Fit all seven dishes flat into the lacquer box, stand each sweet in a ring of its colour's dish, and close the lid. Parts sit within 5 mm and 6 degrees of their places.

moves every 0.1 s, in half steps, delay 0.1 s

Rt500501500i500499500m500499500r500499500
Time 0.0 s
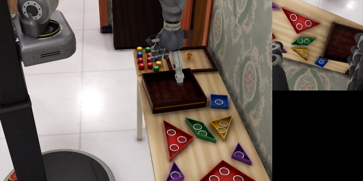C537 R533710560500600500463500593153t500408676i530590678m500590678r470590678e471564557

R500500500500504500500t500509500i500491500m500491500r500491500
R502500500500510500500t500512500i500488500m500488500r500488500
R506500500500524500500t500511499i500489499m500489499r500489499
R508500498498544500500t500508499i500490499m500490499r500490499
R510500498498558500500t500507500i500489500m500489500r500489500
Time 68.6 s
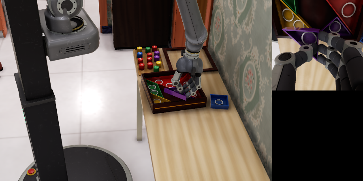C537 R553758589489599499599511508000t500490675i530509678m500509677r470510677e519600597

R453500566500570500500
R458500560502564500500
R462504553502556500500
R475512537500540502500
R487520520500520502500
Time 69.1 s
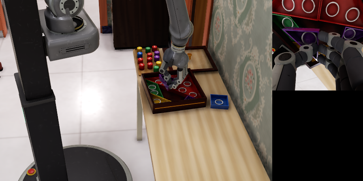C537 R541758606491599505586511450000t500490675i530509678m500509677r470510677e514597607

R496514508502508500500
hold
hold
hold
R500510500t500528484i500483492m500485493
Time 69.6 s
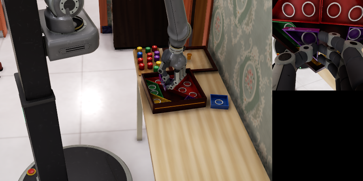C537 R540761607491599506582511444000t500490675i530509678m500509677r470510677e514599609

R500520500500500500500
R500526500500502500500
R500530500500504500500
R498532500
R500530500
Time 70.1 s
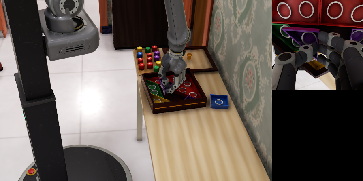C537 R540767608491599506581511443000t500490675i530509678m500509677r470510677e517604608

R500528500502500500500
R498526500
R498524502
R496520506
R494512504
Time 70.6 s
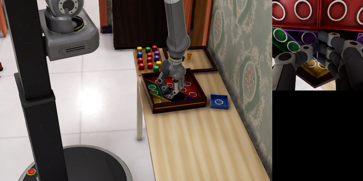C537 R540775608491599507581511443000t500490675i530509678m500509677r470510677e521610606

R498506502
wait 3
Rt500515493i500491496m500492497r500492497
Rt500501500i500499500m500499500r500499500
Rt500498500i500501500m500501500r500501500
Rt500498500i500503500m500503500r500503500
Rt500497499i500504499m500504499r500504499
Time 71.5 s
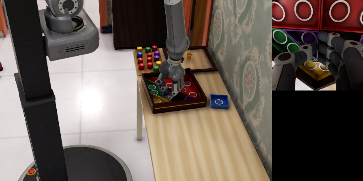C537 R539776608491599507581511443000t500487676i530510679m500511678r470511678e521612606

hold
Rt500497499m500502500r500502500
R500498500t500498500i500503500
R500488500m500501501
R504474500500496500500t500499501
R518452501500482498500
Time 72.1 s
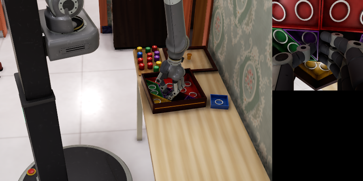C537 R539775609491599507581511443007t500484675i530515678m500514678r470515678e521611606

R534440499498466498500
R554452500498450500500
R566476503498436500500
R572492501498430498500e506522510
R572498501500430498500e510526502
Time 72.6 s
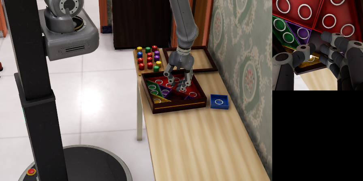C537 R550764609491600503597510477009t500483676i530515678m500515678r470515678e517605610

R572500501500430498500e516530493
R572500499500430498500
R572500499500430498500
R572500501500430496500
R572500503502432496500
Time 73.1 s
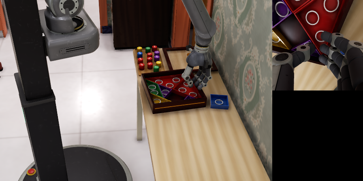C537 R571764608492600497589509544009t500483676i530515678m500515678r470515678e521613607

R572500501502432498500
R570500499502430498500
R570500501502430498500
R566502499502436498500
R556506498502446498500
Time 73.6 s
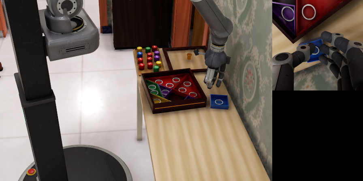C537 R591764609497600495542506591009t500483676i530515678m500515678r470515678e527622600

R538514499502462498500
R520520501500480498500
R508514500
hold
R500498500502500498500
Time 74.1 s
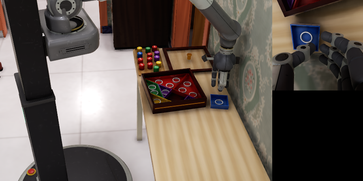C537 R600767609499600494513506599009t500483676i530515678m500515678r470515678e529632596

hold
R500500500500500500500
hold
hold
R498512500
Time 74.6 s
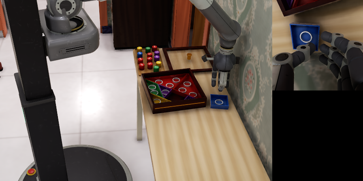C537 R600767609499600495512505599009t500483676i530515678m500515678r470515678e529631596

R498526500
R500536500
R500536500
R500534500
R500530500
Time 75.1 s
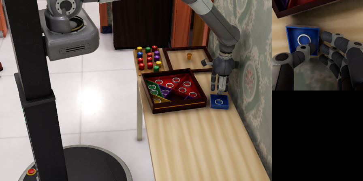C537 R600774609499600495512505599009t500483676i530515678m500515678r470515678e530637596

R500522500
R500514500
R500506500
hold
Rt500499500
